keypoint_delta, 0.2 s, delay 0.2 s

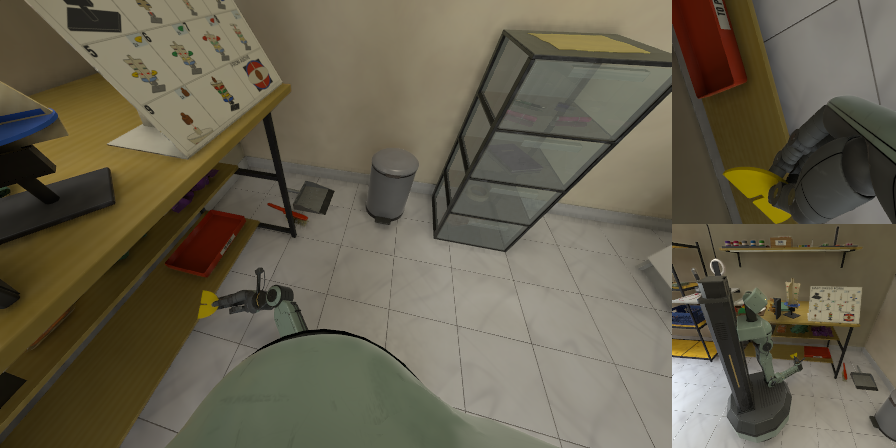R -429 806 313, -97 -5 -25, -15 89 43, 0, tips 19 48 148, 29 66 150, 6 66 149, -13 52 68. Base. Head -10 49. Camera 1049, 0 76 65, 100 0 0

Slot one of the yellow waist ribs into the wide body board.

R554456515515502463509496470t504529487i498484493m501486493r500500500 B500500500
